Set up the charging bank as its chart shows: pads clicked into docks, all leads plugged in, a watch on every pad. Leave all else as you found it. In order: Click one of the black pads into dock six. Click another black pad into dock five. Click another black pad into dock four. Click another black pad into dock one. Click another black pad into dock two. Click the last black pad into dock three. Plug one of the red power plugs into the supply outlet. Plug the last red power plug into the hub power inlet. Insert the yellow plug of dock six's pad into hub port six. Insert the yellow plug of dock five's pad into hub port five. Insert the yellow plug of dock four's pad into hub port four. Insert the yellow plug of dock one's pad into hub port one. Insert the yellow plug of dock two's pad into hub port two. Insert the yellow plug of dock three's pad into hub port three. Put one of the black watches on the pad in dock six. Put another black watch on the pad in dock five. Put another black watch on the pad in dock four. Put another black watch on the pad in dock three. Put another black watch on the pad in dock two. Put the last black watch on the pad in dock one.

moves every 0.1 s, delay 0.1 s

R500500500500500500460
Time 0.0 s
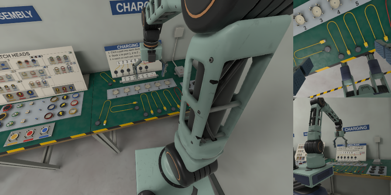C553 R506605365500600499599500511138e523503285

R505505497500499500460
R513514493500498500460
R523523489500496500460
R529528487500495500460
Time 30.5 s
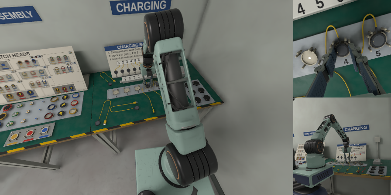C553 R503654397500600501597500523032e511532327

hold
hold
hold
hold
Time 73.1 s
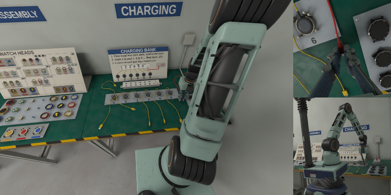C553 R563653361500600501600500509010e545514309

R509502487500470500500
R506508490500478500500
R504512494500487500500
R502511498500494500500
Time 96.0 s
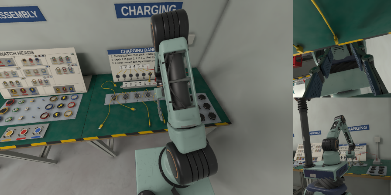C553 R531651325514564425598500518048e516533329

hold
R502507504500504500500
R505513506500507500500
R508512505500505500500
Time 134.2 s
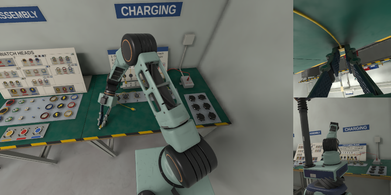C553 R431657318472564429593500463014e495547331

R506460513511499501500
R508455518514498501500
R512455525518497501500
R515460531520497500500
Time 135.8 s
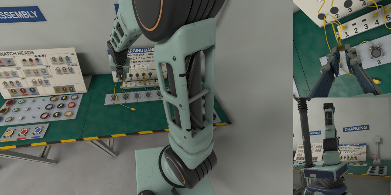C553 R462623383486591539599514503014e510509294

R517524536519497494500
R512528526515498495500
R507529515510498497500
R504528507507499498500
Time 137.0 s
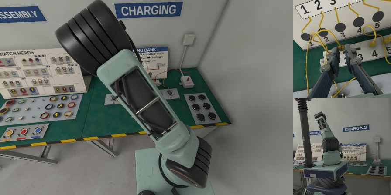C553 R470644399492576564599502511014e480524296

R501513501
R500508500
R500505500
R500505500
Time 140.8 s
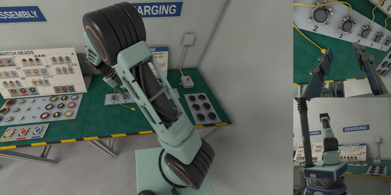C553 R474637359549587497560469574048e485527306

R502519477474490488500
R502521478476491489500
R502522484482494492500
R501520491489497495500
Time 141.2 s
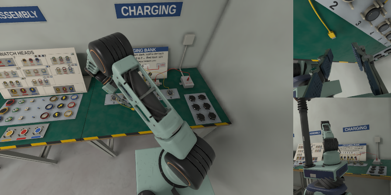C553 R475645349566570474543493590048e477544316

R501512496495498498500
hold
R500500499500500500500
hold
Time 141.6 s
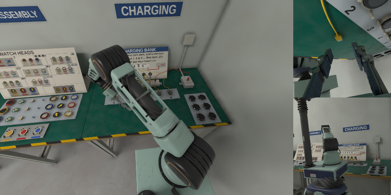C553 R475651347570564469540500592048e474552319

hold
R498507501500499500477
R495514502500498500500
R496514501
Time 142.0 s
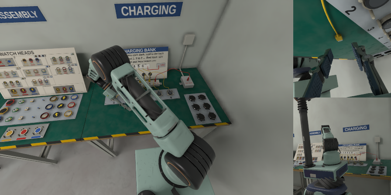C553 R474652347570564469540500592047e473553319

R499510500
R500509500
R500508500
hold
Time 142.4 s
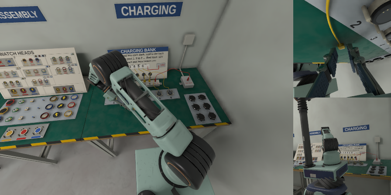C553 R473657347571564470539500592025e472557320

R500502500
R500502500500500501490
R500502500500500501490
R500502500501500500490
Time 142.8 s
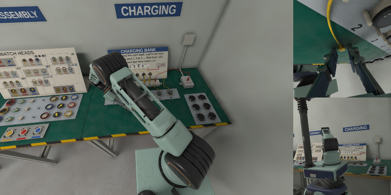C553 R473658347571564470539500592025e472557320

R500501499500500500481
hold
R500501500
hold
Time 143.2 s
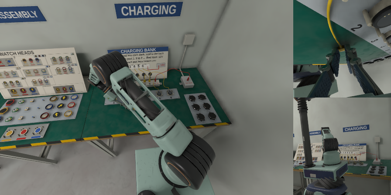C553 R473658347571564470539500592015e472557320

R500501500
hold
hold
R495489502504501501500
R490476504509502502500
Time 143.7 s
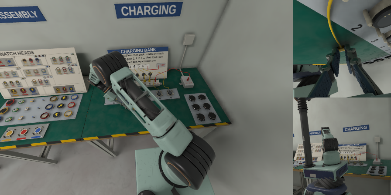C553 R473658347571564470539500592014e472557320

R486463506513502504500
R485457508515503505500
R485452511518506507500
R488453514521507508500
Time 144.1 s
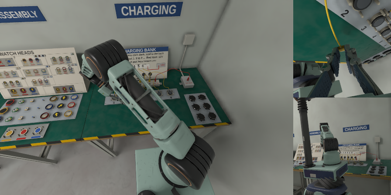C553 R468644349566573480542486590014e474544313

R491456517523508510500
R495459520524509512500
R498464522525510514500
R501470524524510514500
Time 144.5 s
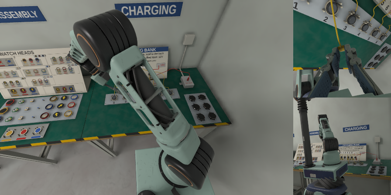C553 R464624357552585500557465575014e483525301

R504479528523510515500
R507488531522510517500
R511498534521511518500
R514505537520511520500
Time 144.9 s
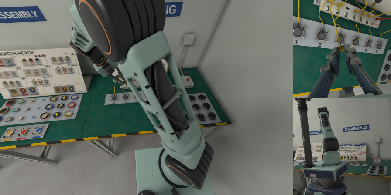C553 R466615369534591524576458550014e494514292

R516514539518510521500
R517520540517509521500
R518524540516509520500
R517526536515508519500
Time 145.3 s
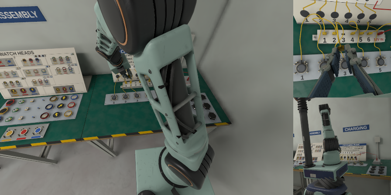C553 R472620386512588546593474526014e500510290

R513528528512506515500
R508529519509504511500
R505528511506503508500
R503527505504502505500
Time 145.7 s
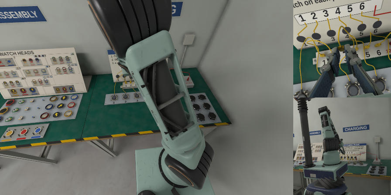C553 R478632398498579561599493513014e493515294

R502525502502501503500
R501521501
R501512500
R500504500500500500500
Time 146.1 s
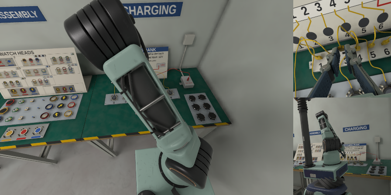C553 R479643400494577564599498511014e483523297

hold
hold
R501507500500501500500
R501512501
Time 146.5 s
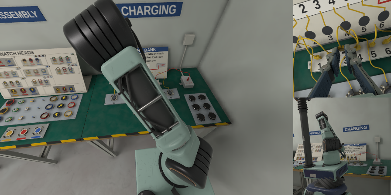C553 R479644400494577564599498511014e482524298

R501512501
R500508500
R500505500
R500505500
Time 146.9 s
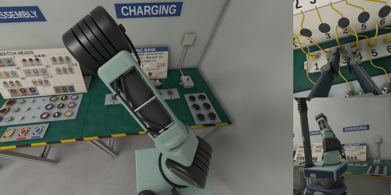C553 R479648400495577564599498510014e479527299

R500506500
R500507500
R500509500
R501512499
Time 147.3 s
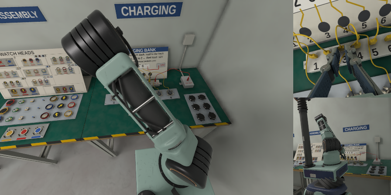C553 R479649400494576564599499510014e477529300

R501515499
R501516498
hold
R501513498
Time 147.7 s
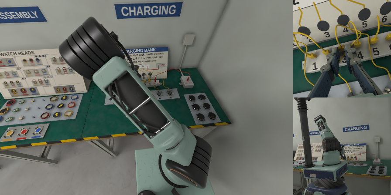C553 R479651401494575566599499510014e474531300

hold
hold
R501508499
R501503500497500499513
R501502500
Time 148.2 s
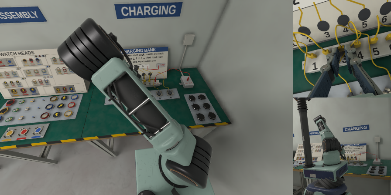C553 R479651400494575566599499510014e475531300

R500500500
hold
hold
hold
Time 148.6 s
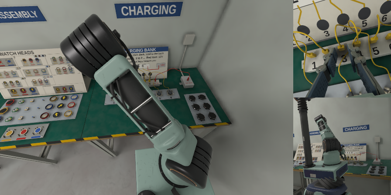C553 R479651400494576564599499510027e476530300

R501488493
R503476486499501500540
R509468480498503501540
R518468479497505503540
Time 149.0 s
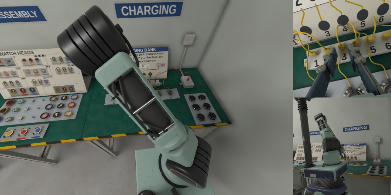C553 R480646397495577564600499510030e480525296

R532474480495510506533
R544481482493514507500
R548486484492516508500
R550487484492517509500
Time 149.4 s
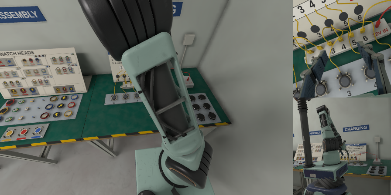C553 R492635388497580559600506496074e497511290

R551487484492517509500
R550488485492516509500e548488490
R550491484491517508500
R550495483491517508500
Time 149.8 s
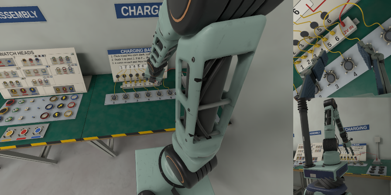C553 R514629381500587550594518470074e521504287

R551498484492518507500
R552500484492518507500
R551503485492518506500
R552506484492519505500
